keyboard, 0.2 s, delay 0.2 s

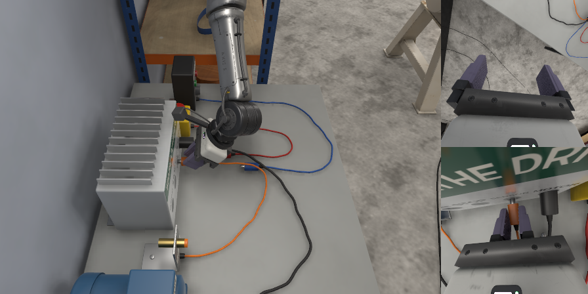R -61 622 469, -61 80 0, 0 0 100, 18. L 457 259 143, -30 95 -11, -32 1 95, 94. Camera 1569, 1 78 63, 100 -1 0

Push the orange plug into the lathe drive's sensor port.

R> a11 r2 s1 j1 x18
